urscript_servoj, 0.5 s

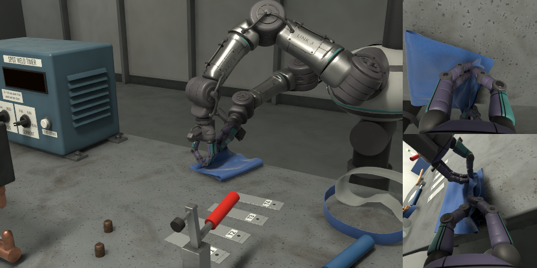R joints 80 -23 70 45 -11 -27 41, 306 273 890, -12 91 -40, 83 -12 -54, 0, tips 0 1 95, 8 2 98, -8 11 96. L joints 124 -1 -45 101 54 -47 109, 305 355 878, 0 0 -100, 100 -1 0, 0, tips 0 8 96, 8 -2 97, -8 -2 96. Torso joints 289. Camera -191 1132 1272, 51 -79 -33, -84 -54 -2
servoj([1.3948, -0.3954, 1.2160, 0.7890, -0.1904, -0.4789, 0.7242]) # right
rq_move(255) # right
set_thumb([0.000, 0.001, 0.095]) # right
set_index([0.008, 0.002, 0.098]) # right
set_middle([-0.008, 0.011, 0.096]) # right
servoj([2.1622, -0.0164, -0.7806, 1.7645, 0.9347, -0.8234, 1.8979]) # left
rq_move(255) # left
set_thumb([0.000, 0.008, 0.096]) # left
set_index([0.008, -0.002, 0.097]) # left
set_middle([-0.008, -0.002, 0.096]) # left
set_torso([0.289])

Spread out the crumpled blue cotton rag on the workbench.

servoj([1.4050, -0.3949, 1.2163, 0.7854, -0.1868, -0.4866, 0.7303]) # right
set_thumb([0.000, -0.005, 0.095]) # right
set_index([0.008, 0.006, 0.096]) # right
set_middle([-0.008, 0.013, 0.096]) # right
servoj([2.1564, -0.0135, -0.7778, 1.7610, 0.9367, -0.8207, 1.8982]) # left
set_thumb([0.000, -0.006, 0.088]) # left
set_index([0.008, 0.009, 0.091]) # left
set_middle([-0.008, 0.009, 0.091]) # left
